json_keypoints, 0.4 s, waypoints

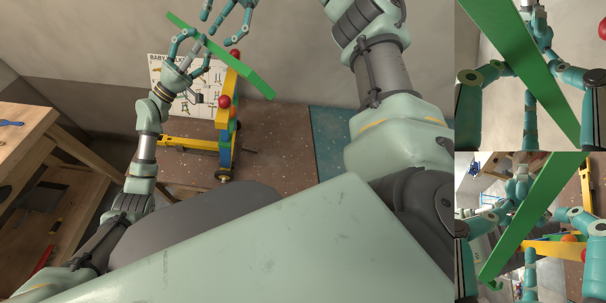R 567 -183 524, -19 78 -60, 8 -60 -80, 69, tips 0 -42 146, 37 21 147, -37 22 146. L 557 -138 508, 22 -78 59, 5 -59 -80, 43, tips 0 33 147, 24 -14 146, -24 -13 146. Base. Camera 91 -28 742, 48 -19 -86, -37 -93 0
{"right": {"points": [589.5, -276.0, 595.7, 563.0, -156.1, 559.5, 570.2, -209.2, 488.2], "thumb": [0.0, -42.3, 146.4], "index": [37.1, 21.1, 146.6], "middle": [-37.0, 21.8, 146.2]}, "left": {"points": [530.3, -44.2, 437.9, 558.5, -156.3, 483.0, 555.3, -118.9, 533.8], "thumb": [0.0, 33.3, 146.8], "index": [24.2, -13.6, 145.6], "middle": [-24.1, -13.2, 145.7]}, "base": [0.0, 0.0, 0.000]}

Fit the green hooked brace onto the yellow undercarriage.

{"right": {"points": [595.2, -298.1, 639.0, 568.6, -178.3, 602.5, 575.8, -231.4, 531.6], "thumb": [0.0, -42.1, 146.3], "index": [37.4, 21.5, 146.7], "middle": [-37.5, 21.4, 146.1]}, "left": {"points": [489.4, 7.1, 393.3, 553.7, -93.9, 418.7, 563.8, -66.6, 456.7], "thumb": [0.0, 22.9, 144.0], "index": [23.0, -8.0, 144.6], "middle": [-22.8, -7.6, 144.6]}, "base": [0.0, 0.1, 0.000]}
